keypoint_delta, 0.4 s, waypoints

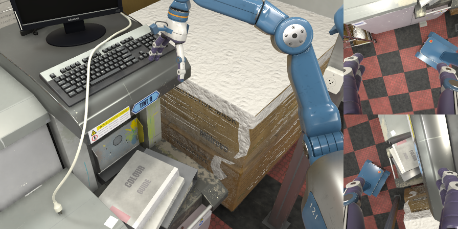R -18 592 846, -21 95 -22, -57 7 82, 126, tips 0 -75 146, 12 74 147, -12 74 147. L 5 581 143, -18 97 17, 86 7 51, 126, tips 0 75 145, 12 -74 147, -12 -74 147. Camera 1938, 0 69 73, 100 1 0

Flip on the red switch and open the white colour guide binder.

R543482601458535552565480596i500500500m500500500 L501500500499500500499499500
